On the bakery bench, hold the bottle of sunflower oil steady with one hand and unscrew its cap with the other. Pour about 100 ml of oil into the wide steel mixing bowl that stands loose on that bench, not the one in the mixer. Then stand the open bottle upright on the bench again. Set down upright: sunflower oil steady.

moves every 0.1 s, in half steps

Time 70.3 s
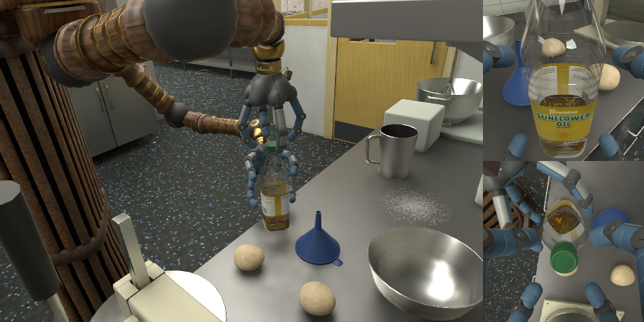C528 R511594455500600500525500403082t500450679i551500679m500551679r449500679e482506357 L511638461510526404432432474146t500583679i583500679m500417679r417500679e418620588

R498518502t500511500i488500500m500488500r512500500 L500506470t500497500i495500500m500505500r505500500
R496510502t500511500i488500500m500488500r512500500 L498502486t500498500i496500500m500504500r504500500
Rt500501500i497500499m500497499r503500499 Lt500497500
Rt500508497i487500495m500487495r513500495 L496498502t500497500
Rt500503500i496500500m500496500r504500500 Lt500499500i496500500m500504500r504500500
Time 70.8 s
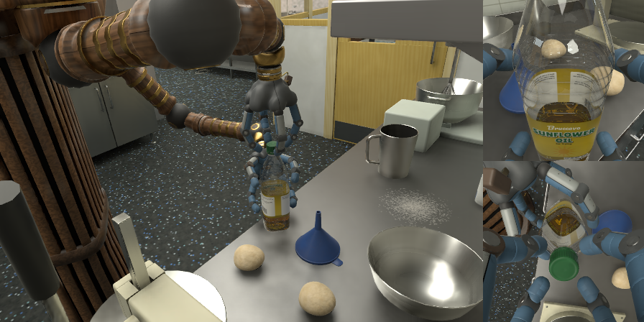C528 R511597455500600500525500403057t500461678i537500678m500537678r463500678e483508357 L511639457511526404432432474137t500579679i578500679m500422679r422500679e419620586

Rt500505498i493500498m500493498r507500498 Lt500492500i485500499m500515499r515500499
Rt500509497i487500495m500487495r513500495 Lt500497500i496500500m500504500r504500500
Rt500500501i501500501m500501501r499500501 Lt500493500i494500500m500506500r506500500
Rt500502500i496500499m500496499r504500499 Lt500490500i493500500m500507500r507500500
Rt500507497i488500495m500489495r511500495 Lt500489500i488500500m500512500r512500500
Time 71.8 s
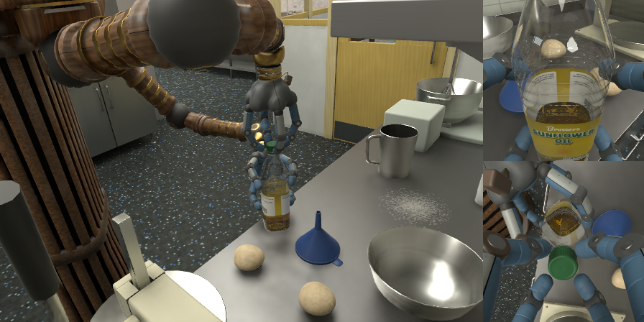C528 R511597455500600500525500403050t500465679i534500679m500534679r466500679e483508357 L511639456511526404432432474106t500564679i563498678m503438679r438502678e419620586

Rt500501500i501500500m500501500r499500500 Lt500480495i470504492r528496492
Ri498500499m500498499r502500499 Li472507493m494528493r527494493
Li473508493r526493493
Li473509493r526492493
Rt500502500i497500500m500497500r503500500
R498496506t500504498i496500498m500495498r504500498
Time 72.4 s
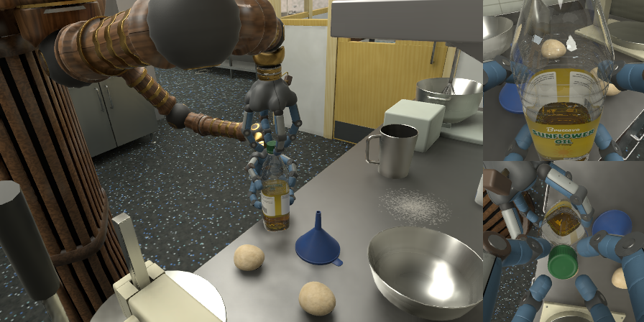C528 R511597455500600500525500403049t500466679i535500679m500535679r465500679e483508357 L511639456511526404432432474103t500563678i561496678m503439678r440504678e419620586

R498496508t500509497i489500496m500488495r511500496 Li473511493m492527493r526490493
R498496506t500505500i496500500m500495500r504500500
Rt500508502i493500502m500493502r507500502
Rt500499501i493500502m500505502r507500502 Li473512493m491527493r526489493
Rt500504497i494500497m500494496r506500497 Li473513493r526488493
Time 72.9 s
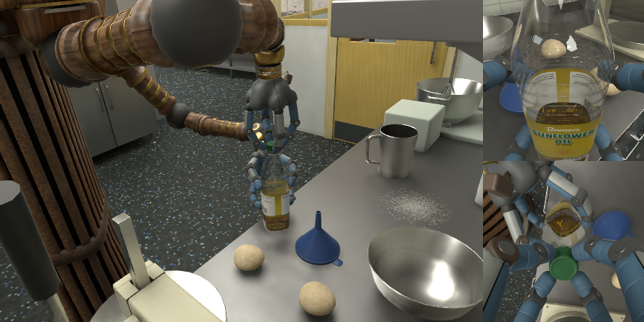C528 R512596456500600500525500403034t500474680i526500679m500527680r474500679e483507358 L511639456511526404432432474104t500563678i561496678m503439678r440503678e419620586

Rt500510493i485500490m500482489r515500490
R498500502500496500500t500517490i477500484m500474485r523500484 Li473514493m490527493r526487493
R498498502500478500500m500477487r522500486
R496496502500454500500i479500487m501479488e502504500 Li473515492m489527492
R496494502500430500500
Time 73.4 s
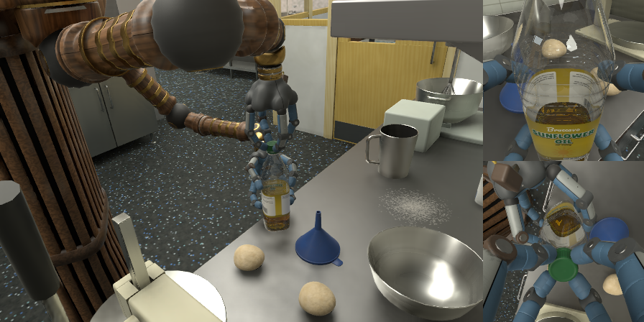C528 R512597456500600500542500409030t500475677i524501676m497525676r475499677e484508357 L512639457511526404432432473104t500563678i561497678m503439678r440503678e419620586

R496494502500414498500i480498488m504479488e502504502 Li473516492m488527492r526486493
R498494500500406498500t500511494i486497492m504484492r516502491
R498494500498404500500 Li473517492r526485493
R498496502498406500500t500513493i482499489m502482490r518501489e506510504
R496496502500406500500t500515491i478500487m500479488r521500487 Li473518492m487527493r526484493
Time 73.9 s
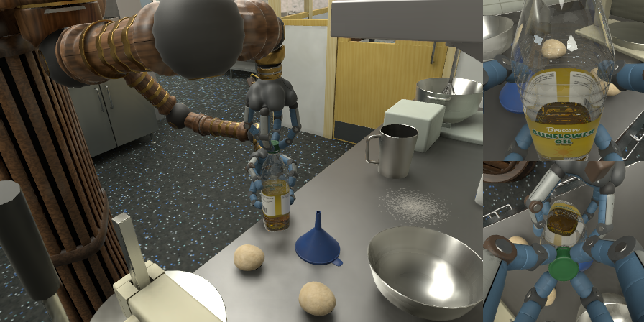C528 R512597456500600500597500474030t500475677i525499677m500525676r475500676e484511357 L511639457511526404432432473104t500563678i561497678m503440678r440503678e419620586

R496494502500406500500t500515492r520500488e502508500
R496494502500406500500r520499488 Li473518492m486527492r526483492
R496494502500406500500e504506504
R498496502500406498500
R498494502500404498500 Lm485527492r526482492
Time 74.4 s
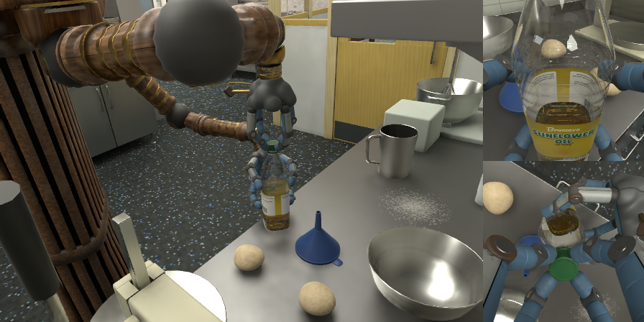C528 R512597456500600500579500561030t500476677i525499677m500525676r476500676e484513356 L511639457511526404432432474104t500563678i561497678m503440678r440503678e419620586

R498494502498404500500e504506500
R498494502500406500500
R496494502500406498500e502508502
R496494502500406498500 Lm484527492
R496494502500406500500e502502502
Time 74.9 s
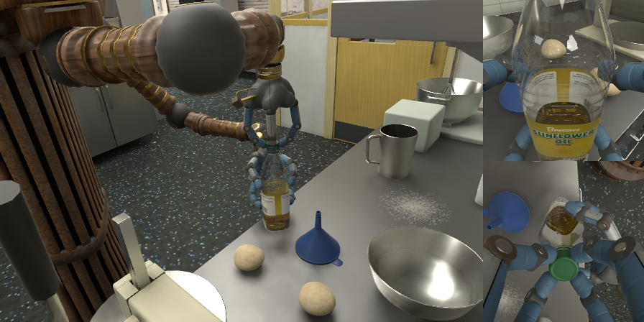C528 R512596456500600500499500600030t500476677i525499677m500525676r475500676e484516356 L511639457511526404432432474104t500563678i561497678m503440678r440503678e419619586

R498494502500406500500
R498494502500406498500 Lm483527492r527482492
R498494502500406498500e502504502
R496494502500406500500r520498488
R496494502500406500500e502508500
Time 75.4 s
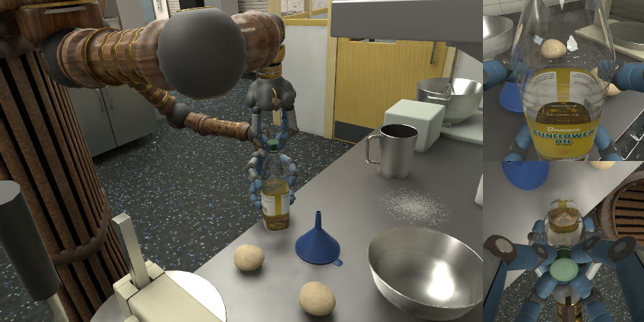C528 R512596456500600500420500561030t500476677i525499676m500525676r475500676e484517356 L511639457511526404432432474104t500563678i561497678m503440678r440503678e419620586

R496494502500406500500 Lt501481496m482527492
R496494502500406498500e500504498
R498494502500406498500
R498494500500404500500e500502500
R496494502500404500500
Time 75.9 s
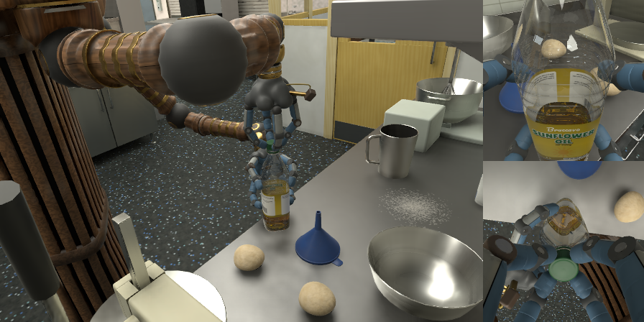C528 R512596456500600500404500473030t500475677i525499676m500525676r475500676e484518356 L511639457511526404432432474104t500563678i561497678m503440678r440503678e419620586

R496494502500412500500
R496496502500422500500e502508500
R498496500500446500500
R498494500500478500500
R496494502500496500500
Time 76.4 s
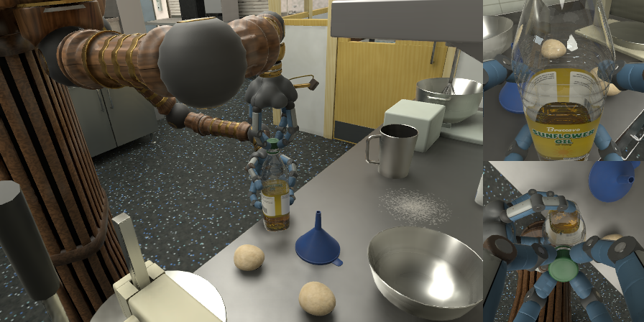C528 R512595456500600500435500424030t500475677i525499676m500525676r475500676e484519356 L511639456511526404432432474104t500563678i561497678m503440678r440503678e419619586

hold
hold
R496494502
R496474502
R500454502i479500488r520497489
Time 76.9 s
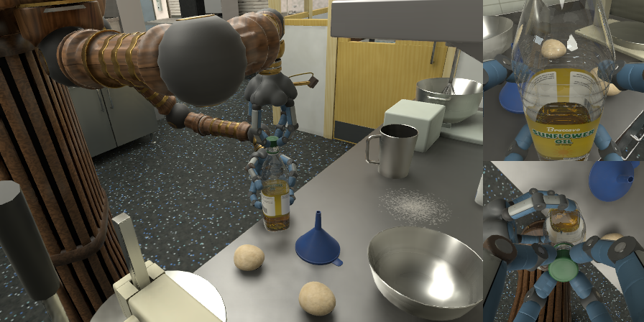C528 R512593456500600500435500424030t500475677i525499676m500525676r475500676e484518356 L511639456511526404432432474104t500563678i561497678m503440678r440503678e419619586

R516444512502504496500e504468508
R536446522504508492500
R562460536506514488500
R582476546508518484500e532498534 L498494502
R588484548510520482500e532500536 L498478500
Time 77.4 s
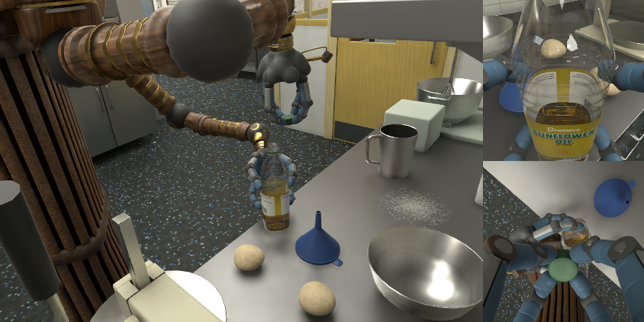C528 R525581463509600504428509431030t500475677i525499676m500525676r475499676e488512361 L511639457511526404432432474104t500563678i561497678m503439678r440503678e419620586

R588484548510520482500e532504536 L498454500500498500500
R586484548510520480500e532504538 L496430498500496498500
R588484550510520480500e532504540 L496412494
R588484550510518480500e532506542 L498404486500496502500
R588484548510518480500e532510544 L504404476502492508500
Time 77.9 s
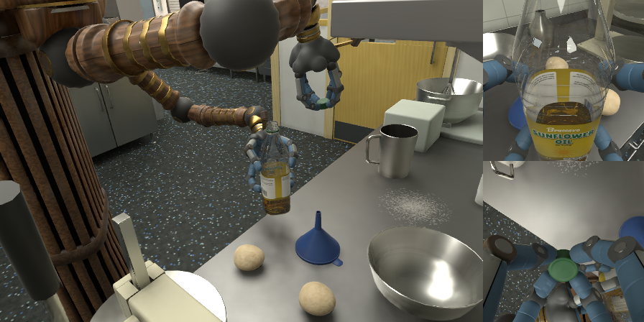C528 R552577477526596510420527447030t500475677i525499676m500525676r475499676e496512372 L512620454514527405433432471104t500563678i561497678m503439678r440503678e425614591

R582486544510518480500e530510544 L508426452500488516500
R572488542510516482500e526510540 L514452432498484524500
R554490532506512486500e520506532 L514474424498484530500
R534492520504508490500 L516490426498482532500
R514494510 L516502426498482532500
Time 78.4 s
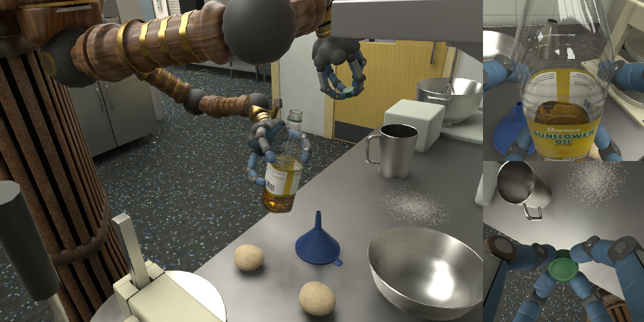C528 R570574487539591512418541460030t500475677i525499676m500525676r475499676e502513382 L517609437519532407456418463104t500563678i561497678m503439678r440502678e441605584

R500496506502502496500 L516506426498482530500e532492432
L516508426500482530500e528494428
R496498502 L514510428500482532500e530490428
L516510428498482532500
L518510428498482532500
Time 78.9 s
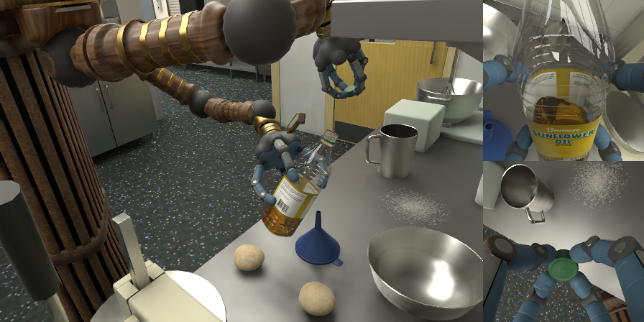C528 R571573487540591513418542461030t500475677i525499676m500525676r475499676e502513382 L523611415523537410489409459104t500563678i561497678m503439678r440502678e450602565

L518510430500484532500
L516510432500484532500
L516510434498484532500
L516510436498484532500
L514512442498486534500
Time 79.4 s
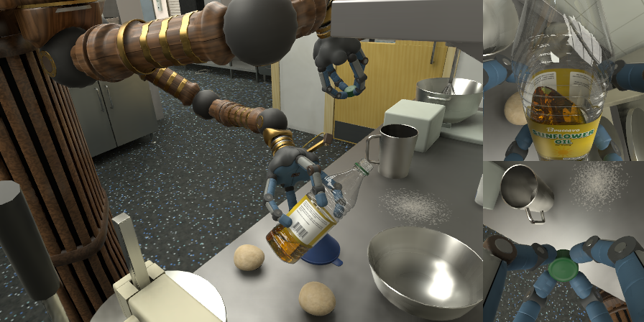C528 R571574487540591513418542462030t500475677i525499676m500525676r475499676e502513382 L528615395523544413523411461104t500563678i561497678m503439678r440502678e457595545

L514512450496490534500
L510514462494494534500
L508512472492496534500
L508514480492496534500
Rt500516491i479499488m502480489r519497489 L506512484492498532500
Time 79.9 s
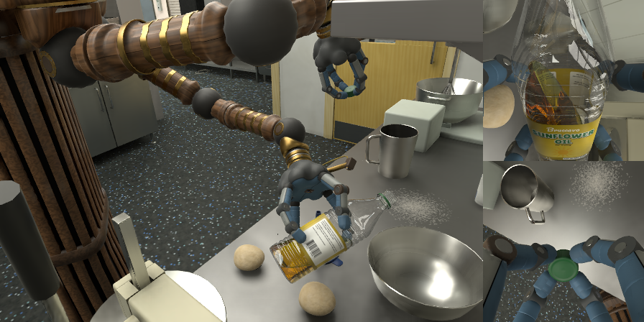C528 R571574487540591513418542462030t500475677i525499676m500525676r475499676e503513382 L532619384512544411553421468104t500563678i561497678m503439678r440502678e459590530

L502508488492500526500
L500504490492500520500
L498504494494498516500
L498502496496498514500
L498500496498500510500t501481496r526482492
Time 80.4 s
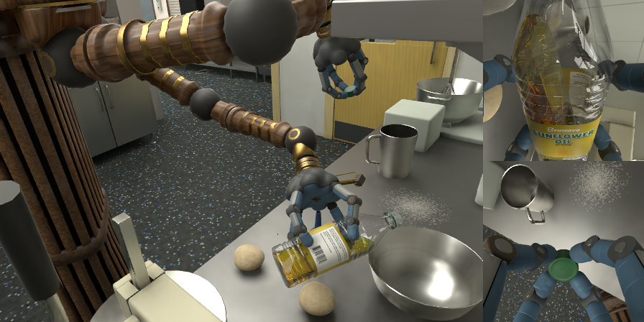C528 R571574487540591513418542462030t500475677i525499676m500525676r475499676e503513382 L533621381504540409568431473104t500563678i561497678m503439678r440502678e458588523

L498498496498500508500t501481496
L498498500t501481496
L496498502t501481496
Lt500477495i469503492m497532492r531498492
hold
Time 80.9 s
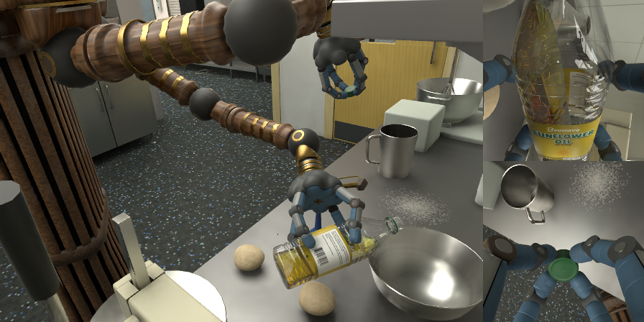C528 R571574487540591513418542461030t500475677i525499676m500525676r475499676e503513382 L533622380503540408570434474103t500562678i561497678m503439678r440503678e458587521

L496496502500500502500
Lt500478494i468506491m495532490r529495491
L496494502
hold
hold
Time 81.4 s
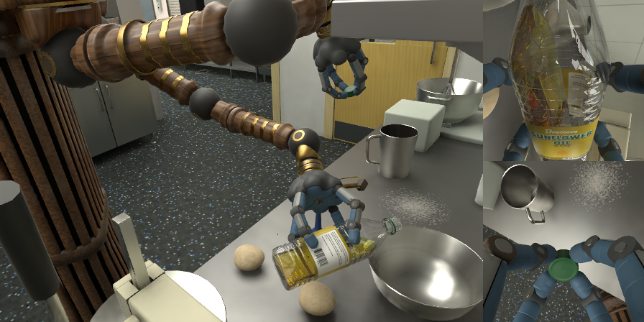C528 R571574487540591513418542462030t500475677i525499676m500525676r475499676e503513382 L533622380503540408571434474100t500560678i560493678m506440678r444506678e459586520

L496494504498500502500
L498494504498500504500
L498494504498500504500
L498492502496500506500
L496492502496500506500
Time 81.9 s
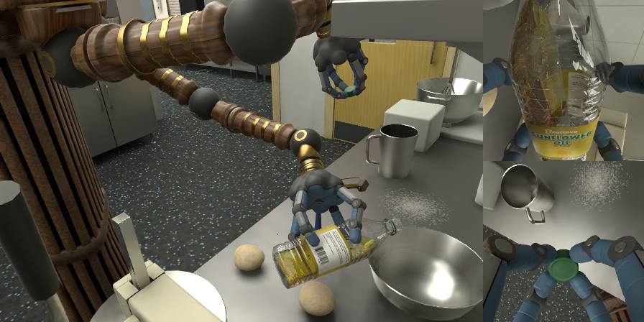C528 R571574487540591513418542461030t500475677i525499676m500525676r475499676e503513382 L533621380501538407573436475099t500560678i560493678m507441678r444506678e458586519

L496492504498500506500
L498492504498500506500
L498490504496500506500
L496492504496500506500
L496492502498502506500
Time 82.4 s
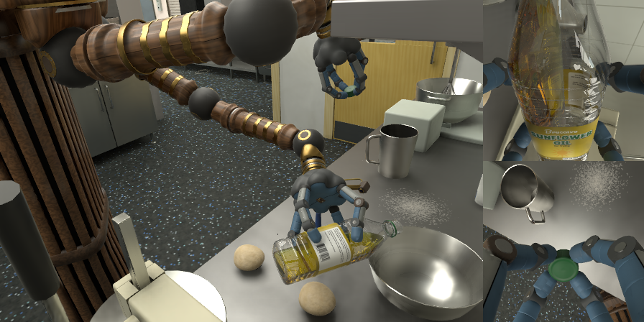C528 R571574487540591513418542461030t500475677i525499676m500525676r475499676e503513382 L534620380499535406577440477099t500560678i560493678m507441678r444506678e458586518

L496492502498502504500
L498492502498500504500
L498492504496500506500
L496490504496500506500
L496494504498500504500
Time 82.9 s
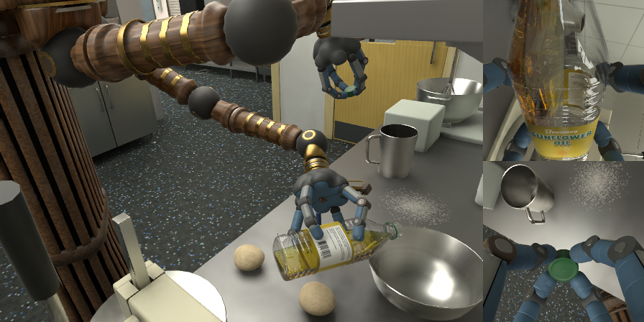C528 R571574487540591513418542462030t500475677i525499676m500525676r475499676e503513382 L534619380496533406580444477099t500559678i560493678m507441678r444506678e459584516

L496494504498500504500
hold
hold
Rm500480490r519496490
hold
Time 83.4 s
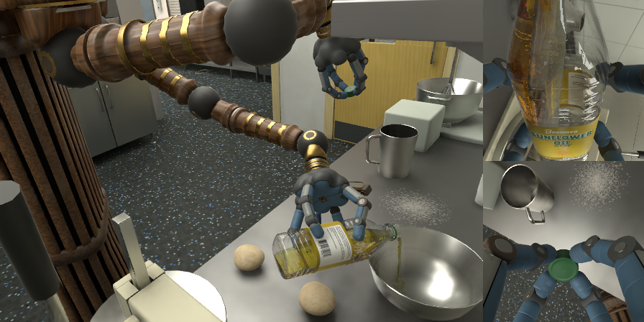C528 R571574487540591513418542461030t500475677i525499676m500525676r475499676e503513382 L534619380496532405581445478099t500559678i560493678m506441678r444506678e459584516

hold
hold
L496494502
L494494504
L494494504
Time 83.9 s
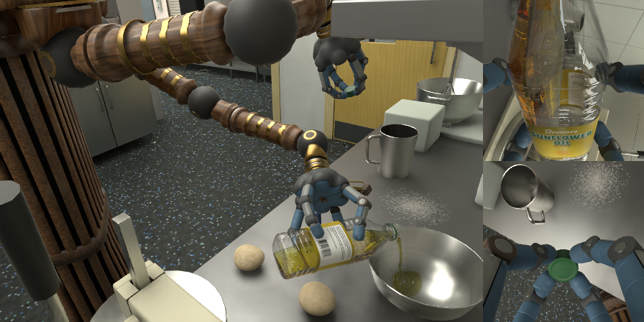C528 R571574487540591513418542461030t500475677i524499676m499525676r475499677e503513382 L534619380496532405581445478099t500559678i560493678m506441678r444506678e459584516

hold
hold
hold
hold
hold
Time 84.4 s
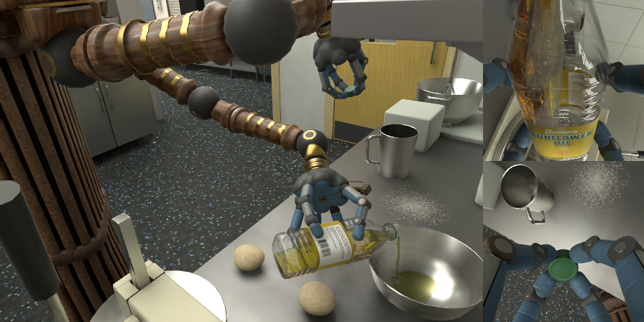C528 R571574487540591513418542461030t500475677i524499676m499525676r475499677e503513382 L534619380496532405581445478099t500559678i560493678m506441678r444506678e459584516

Rt500517490i480499488m502480489r519497489
hold
hold
hold
hold
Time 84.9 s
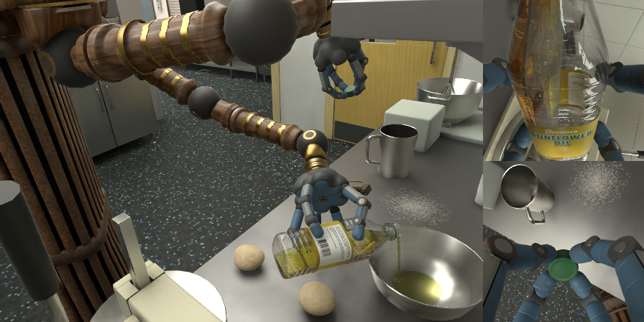C528 R571574487540591513418542461030t500475677i524499676m500525676r475499676e503513382 L534619380496532405581445478099t500559678i560493678m506441678r444506678e459584516

hold
hold
hold
hold
hold
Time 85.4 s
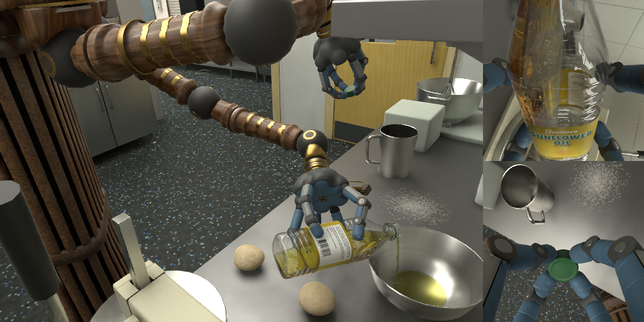C528 R571574487540591513418542461030t500475677i524499676m500525676r475499676e503513382 L534619380496532405581445478099t500559678i560493678m506441678r444506678e459584516

hold
hold
hold
hold
hold
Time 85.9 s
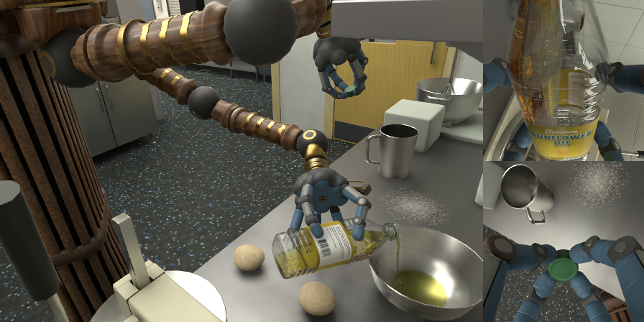C528 R571574487540591513418542461030t500475677i524499676m500525676r475499676e503513382 L534619380496532405581445478099t500559678i560493678m506441678r444506678e459584516

hold
hold
hold
hold
hold
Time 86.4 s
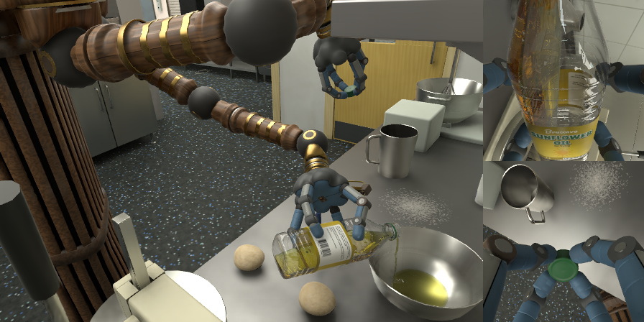C528 R571574487540591513418542461030t500475677i524499676m500525676r475499676e503513382 L534619380496532405581445478099t500559678i560493678m506441678r444506678e459584516

hold
hold
hold
hold
Ri480498489r520497489
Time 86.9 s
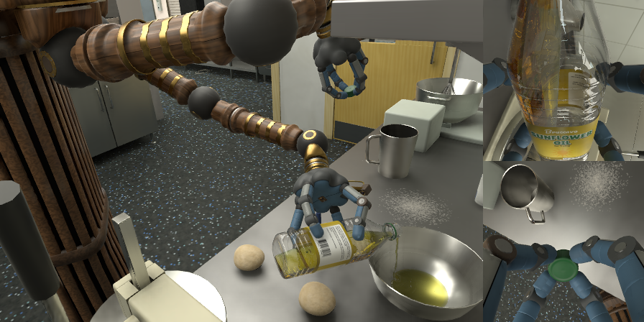C528 R571574487540591513418542461030t500475677i524499676m500525676r475499676e503513382 L534619380496532405581445478099t500559678i560493678m506441678r444506678e459584516

hold
hold
hold
hold
hold
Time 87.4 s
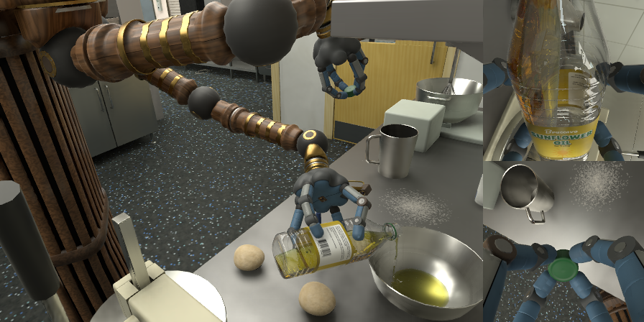C528 R571574487540591513418542461030t500475677i524499676m500525676r475499676e503513382 L534619380496532405581445478099t500559678i560493678m506441678r444506678e459584516

hold
hold
hold
hold
hold
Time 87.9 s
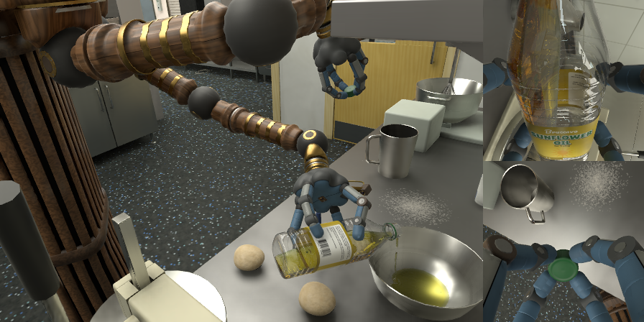C528 R571574487540591513418542461030t500475677i524499676m500525676r475499676e503513382 L534619380496532405581445478099t500559678i560493678m506441678r444506678e459584516

hold
hold
hold
L494498502502500492500
L492502502504500484500
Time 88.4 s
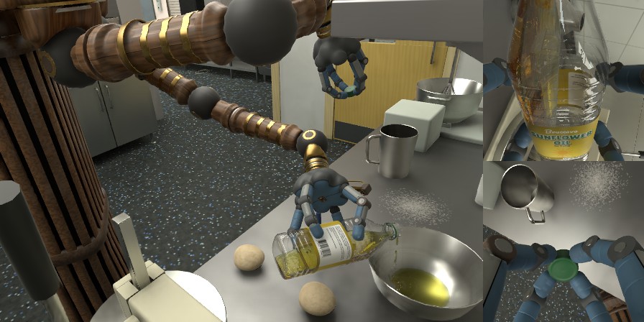C528 R571574487540591513418542461030t500475677i524499676m500525676r475499676e503513382 L534619380496533406579444478099t500559678i560493678m506441678r444506678e459585517

L490504506508500474500
L490502510508500468500
L488494514508500466500
L486490520510500466500
L488484524510500466500
